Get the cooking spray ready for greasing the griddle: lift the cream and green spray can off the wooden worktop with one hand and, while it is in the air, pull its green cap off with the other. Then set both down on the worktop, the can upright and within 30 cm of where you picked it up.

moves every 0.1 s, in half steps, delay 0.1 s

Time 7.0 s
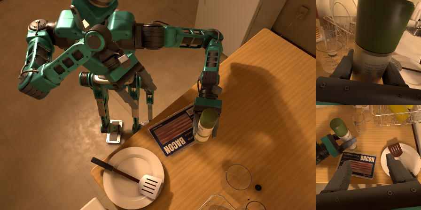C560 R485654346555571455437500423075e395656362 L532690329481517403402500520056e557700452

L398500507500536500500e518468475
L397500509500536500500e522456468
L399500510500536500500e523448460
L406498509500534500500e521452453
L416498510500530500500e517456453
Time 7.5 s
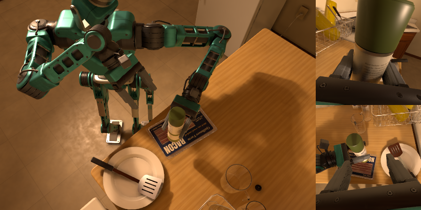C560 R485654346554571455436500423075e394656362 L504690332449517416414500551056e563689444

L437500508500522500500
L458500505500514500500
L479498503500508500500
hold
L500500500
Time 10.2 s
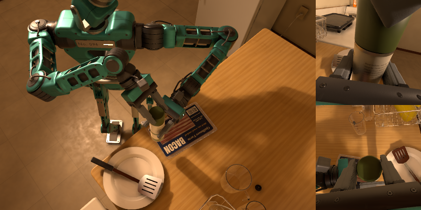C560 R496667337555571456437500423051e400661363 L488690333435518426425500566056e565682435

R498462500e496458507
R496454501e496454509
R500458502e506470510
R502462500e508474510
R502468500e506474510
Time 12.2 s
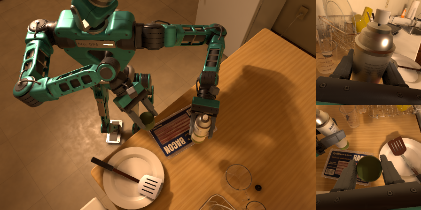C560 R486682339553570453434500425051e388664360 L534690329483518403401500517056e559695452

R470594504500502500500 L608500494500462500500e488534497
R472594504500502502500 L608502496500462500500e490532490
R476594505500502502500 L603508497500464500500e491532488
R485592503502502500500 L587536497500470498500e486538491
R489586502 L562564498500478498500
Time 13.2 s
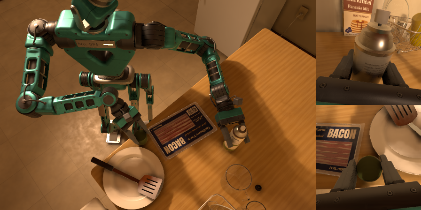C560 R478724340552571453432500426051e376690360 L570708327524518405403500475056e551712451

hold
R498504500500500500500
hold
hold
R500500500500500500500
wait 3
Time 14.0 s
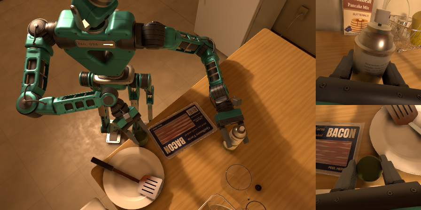C560 R478724340552570452432500426051e376690361 L569709327524518405403500475056e550713452

R500500500500500500513 L500502500500500500515
hold
hold
hold
hold
R498488502 L497496514
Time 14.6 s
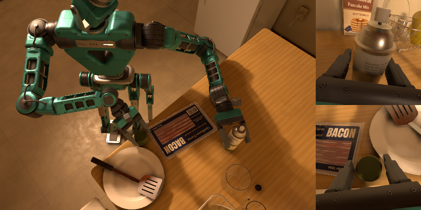C560 R478724340552570452432500426064e376691361 L569710327524518405403500475071e550714452

R492472506 L493494531
R482448514 L486486554
R474430523 L481478574
R469424528 L481462576
R468428532 L483448566
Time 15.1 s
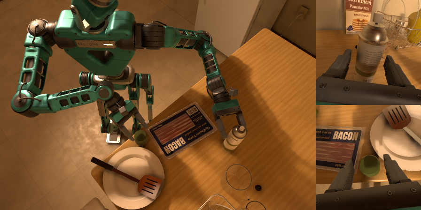C560 R475714343553570452432500426064e374685360 L567707338524518405403500475071e546711463

R472444524 L485450546
R480462518 L491462529
R490480508 L497480514
R498492502 L499494504
hold
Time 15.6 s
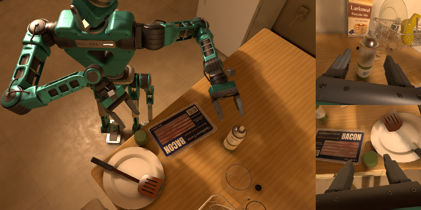C560 R468700349553570452433500426064e370679359 L564696350524518405403500475071e543703474

L500500500
hold
hold
hold
hold
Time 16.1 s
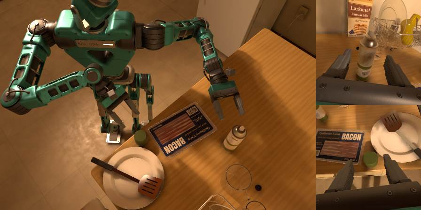C560 R469700349552570452432500426064e370678359 L564696350524518405403500475071e543703474

hold
hold
hold
hold
hold
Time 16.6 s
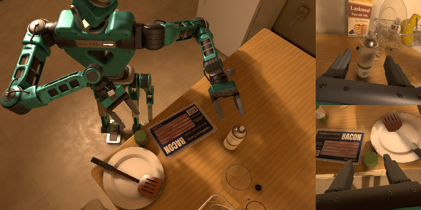C560 R469700349552570452432500426064e370678359 L564696350524518405403500475071e543703474

done
